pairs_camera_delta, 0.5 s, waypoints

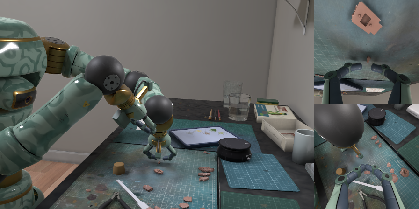R -15 55 621, 43 61 67, 74 18 -64, 0, tips 0 -6 96, 0 2 96. L 8 147 787, 3 79 62, -99 -6 12, 12, tips 0 12 84, 0 -11 85. Camera 1081, 2 -97 -24

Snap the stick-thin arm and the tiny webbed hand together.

R: position x=+0 y=+0 z=+0 grip=+1 thumb thumb_x=+0 thumb_y=+3 thumb_z=-1 index index_x=+0 index_y=-6 index_z=-2 | L: position x=+55 y=-16 z=+23 rotation rx=-19.9 ry=-21.4 rz=-6.6 grip=+2 thumb thumb_x=+0 thumb_y=+1 thumb_z=+0 index index_x=+0 index_y=-1 index_z=+0
